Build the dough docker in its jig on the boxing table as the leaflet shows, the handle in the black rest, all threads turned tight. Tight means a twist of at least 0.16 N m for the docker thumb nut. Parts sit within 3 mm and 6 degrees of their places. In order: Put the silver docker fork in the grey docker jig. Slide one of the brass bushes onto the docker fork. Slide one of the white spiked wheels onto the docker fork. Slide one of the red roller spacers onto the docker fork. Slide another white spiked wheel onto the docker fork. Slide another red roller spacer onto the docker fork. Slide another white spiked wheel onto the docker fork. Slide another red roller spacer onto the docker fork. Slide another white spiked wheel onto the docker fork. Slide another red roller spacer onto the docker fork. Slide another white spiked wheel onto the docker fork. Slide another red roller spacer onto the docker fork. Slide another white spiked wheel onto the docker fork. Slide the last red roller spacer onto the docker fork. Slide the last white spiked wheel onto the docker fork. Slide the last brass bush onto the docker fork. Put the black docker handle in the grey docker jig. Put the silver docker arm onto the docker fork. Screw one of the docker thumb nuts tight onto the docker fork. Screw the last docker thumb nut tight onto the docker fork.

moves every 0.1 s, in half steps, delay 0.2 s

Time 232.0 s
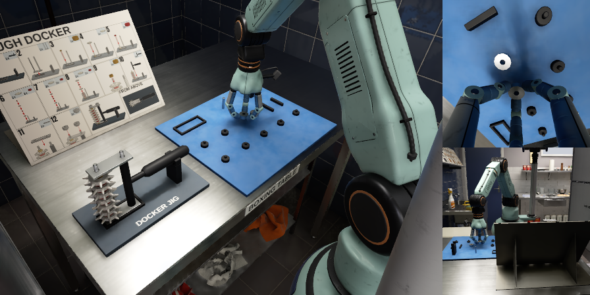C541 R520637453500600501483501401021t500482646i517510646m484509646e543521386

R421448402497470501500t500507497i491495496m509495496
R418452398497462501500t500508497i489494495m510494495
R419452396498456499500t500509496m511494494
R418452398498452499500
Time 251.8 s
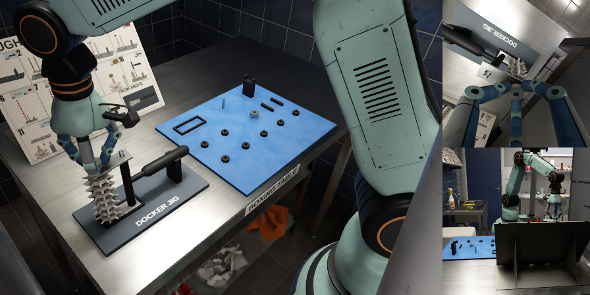C541 R445605360500600500423500436021t500482646i516508646m483509646e525510344

R500498500499618502500
R500498500500618500500
R500500500500616500500
R500500500500618500500
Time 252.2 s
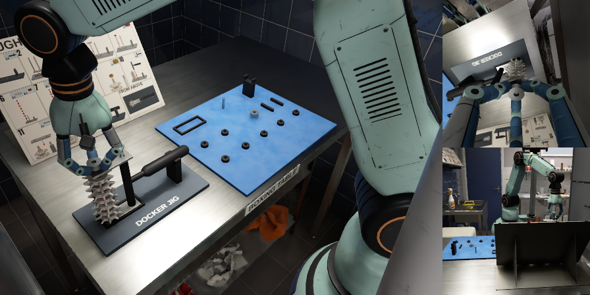C541 R445605360500600500402500519021t500482646i516508646m483510646e525510344

R502498501500620500500
R502498501500618500500
R500500500502616501500
R500500500502618501500
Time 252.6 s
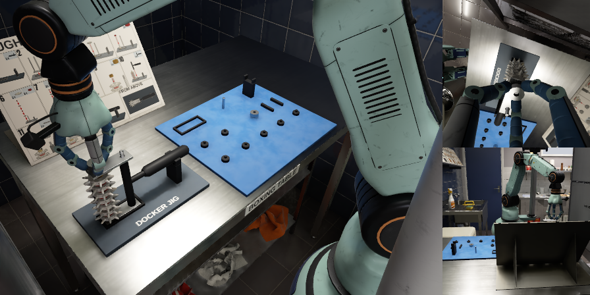C541 R445605360500600500453500588021t500482646i516508646m483510646e525510344

R500498500500618500500
R502498501499616502500
R502500501499618502500
R500498500500620500500i488498495m510495495
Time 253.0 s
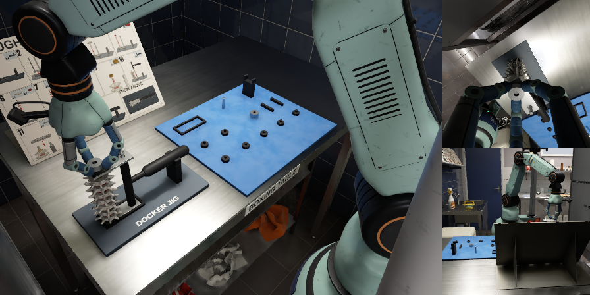C541 R445606360500600500538500593021t500482646i516508646m483510646e525510344

R500498500500618500500
R500500500500610500500
R501498498500570500500
hold
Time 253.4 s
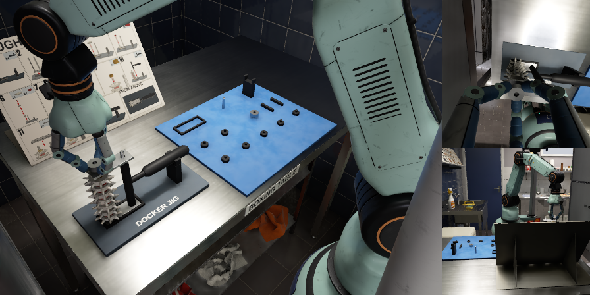C541 R445606360500600500595500530021t500482646i515509646m483510646e525510344

Rt500504498i491498496m509495496
R500498500500500500500t500503499i492499497m507496497
Rt500502499i494499498m506497498
R500500500500496500500t500501499i498499499m502499499
R500500500500488500500t500499500i501500500m499500500
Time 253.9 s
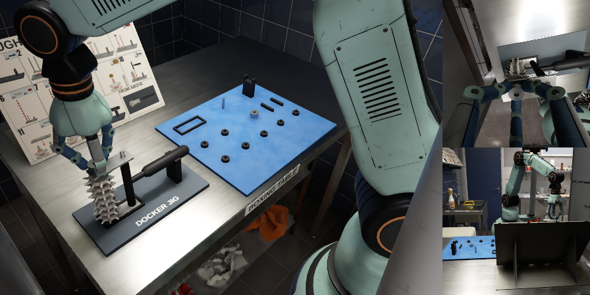C541 R445605360500600500600500510021t500482646i516509646m483510646e525510344

R500500500500468500500t500497500i502502500m497502500
R500500500500444500500t500497500i502502500
R500500500500418500500
R500500500500400500500t500499500i502501500m500500499
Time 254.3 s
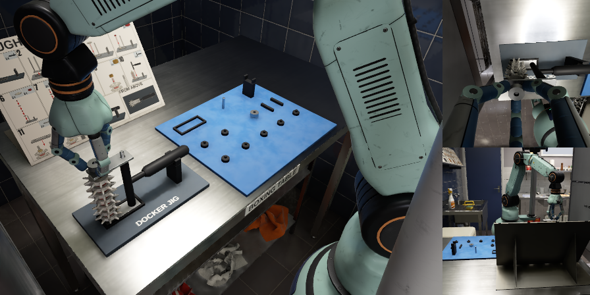C541 R445605360500600500596500527026t500480646i517511646m481511646e525510344

R500500500500392500500t500498500i502501500m500500501
R500500500500392500500t500498501i502501500m499500501
R500500500500390500500
R500500500500390500500i501500500
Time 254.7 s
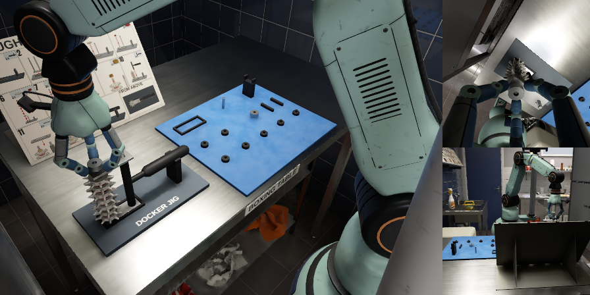C541 R445605360500600500552500585030t500477646i519512647m480512646e525510344

R500500500500390500500t500499500
R500500500500390500500
R500500500500390500500
R500500500500390500500
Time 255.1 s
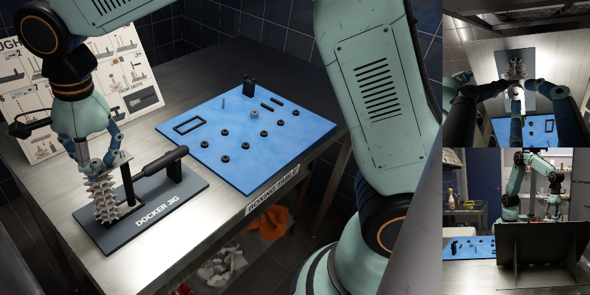C541 R445605360500600500473500596032t500476647i521512647m479512647e525510344

R500500500501392498500
R500500500501390498500
R500500500500390500500
R500500500500390500500
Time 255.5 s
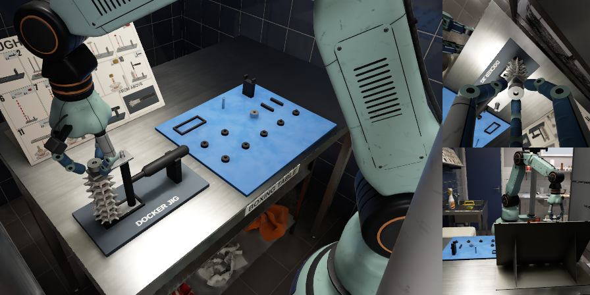C541 R445605360500600500411500545032t500476647i521512647m479512647e525510344

R500500500500390500500
R500500500500390500500
R500500500501390498500
R500500500501390498500
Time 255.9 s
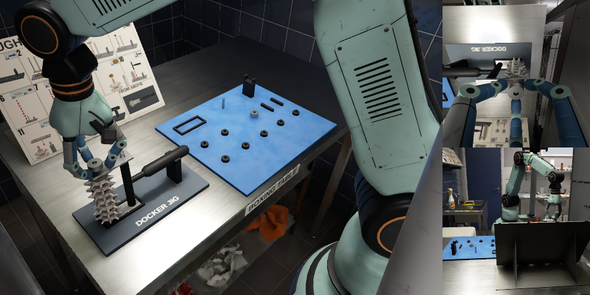C541 R445605360500600500406499465032t500475647i521512647m479512647e525510344

R500500500500390500500
R500500500500388500500
R500500500500390500500
R500500500500392500500
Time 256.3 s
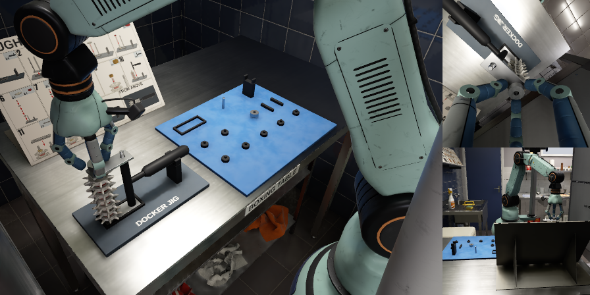C541 R445605360500600500464500407032t500475647i521512647m479512647e525510344

R500500500500392500500
R500500500501390498500
R500500500501390498500
R500500500500398500500
